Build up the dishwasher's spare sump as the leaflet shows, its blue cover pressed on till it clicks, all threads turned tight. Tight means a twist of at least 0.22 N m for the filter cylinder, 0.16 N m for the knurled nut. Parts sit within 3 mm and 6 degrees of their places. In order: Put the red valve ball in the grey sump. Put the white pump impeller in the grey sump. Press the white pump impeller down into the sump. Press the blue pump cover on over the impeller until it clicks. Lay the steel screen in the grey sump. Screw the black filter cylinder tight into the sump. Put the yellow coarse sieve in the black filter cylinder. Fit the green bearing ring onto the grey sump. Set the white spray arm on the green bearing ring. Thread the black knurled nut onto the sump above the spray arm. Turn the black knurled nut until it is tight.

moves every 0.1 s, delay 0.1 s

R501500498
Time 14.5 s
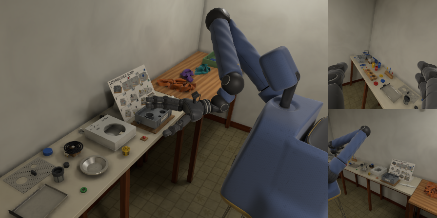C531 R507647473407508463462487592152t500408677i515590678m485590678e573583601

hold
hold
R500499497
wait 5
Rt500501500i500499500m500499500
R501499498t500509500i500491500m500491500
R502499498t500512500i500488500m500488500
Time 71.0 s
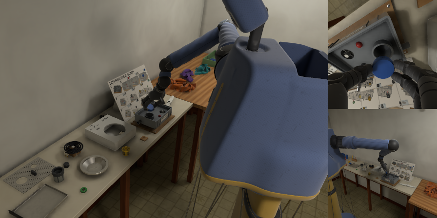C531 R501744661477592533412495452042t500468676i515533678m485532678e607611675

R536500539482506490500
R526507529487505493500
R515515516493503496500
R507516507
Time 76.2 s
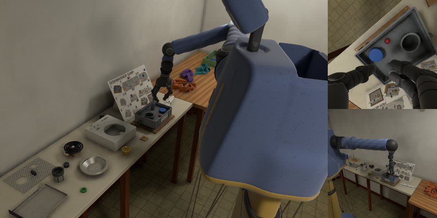C531 R511738676491599513406496466032t500472676i515527677m485527678e617609673

R442504471523494516500t500521493i500484495m500484495
R443504471519494517500t500503499i500498499m500497499
R445504471513494515500t500510497i500492498m500491498
R445503472507494510500t500489504i500507503m500508503
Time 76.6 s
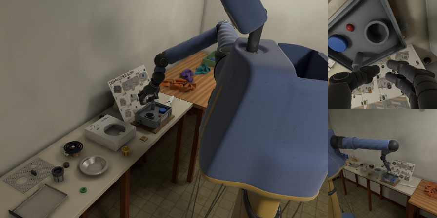C531 R486740666470587539411489456010t500485672i515517675m485517675e600614676

R444503471502493506500
R445503469500493504500
R448503465499493504500e455511496
R450503461499493503500
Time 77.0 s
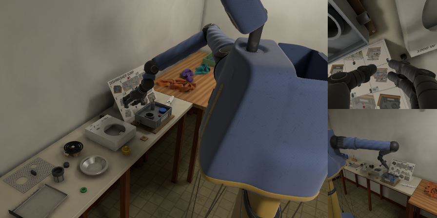C531 R464742656458581541416484448024t500476676i515522677m485523678e580621677

R453501459498493503500
R457503454498493503500
R460502452498494503500
R462502449498493502500
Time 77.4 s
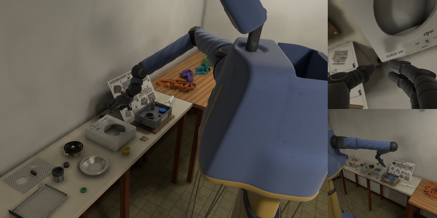C531 R442744640451580535423479440027t500474676i515524678m485524678e559626675

R464503449498493502500e458511487
R464503447497493502500e459511486
R464502447497493503500e460511483
R466503448498494502500
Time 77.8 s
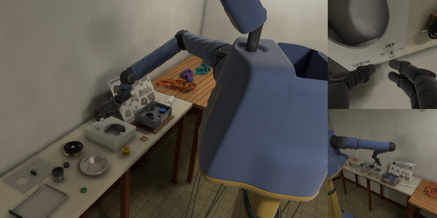C531 R422746616445579526431474433027t500474676i515524678m485524678e539631669

R466502448498494502500
R465503447498493503500e462513479
R464502447498493503500e463511479
R465502448498493502500e463511476
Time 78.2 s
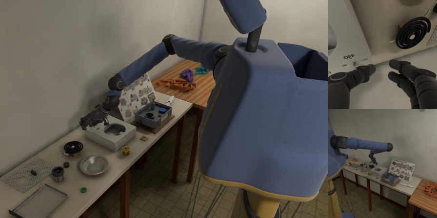C531 R406748593441578519438470427027t500474676i515524678m485524678e521637661

R465502447498493502500e463512473
R465502448498494501500e463511472
R465502448498494498500e460509468
R464501447498494491500e452504460
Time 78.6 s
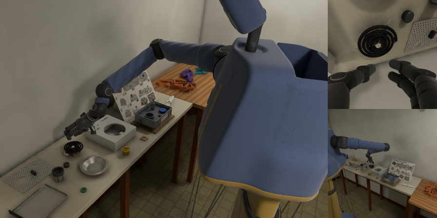C531 R392750574438577512445468423027t500474676i515524678m485524678e503641649

R463501449497494485500
R465500452498495481500e448504445
R470501457499495480500e450501441
R473500461499496481500
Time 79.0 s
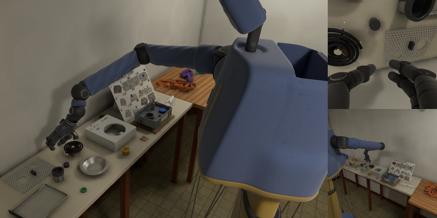C531 R375752552450586503448472419028t500474676i515524678m485524678e481643629

R475500466500497483500
R479502468501497484500
R479501469501497485500
R481503472501497488500
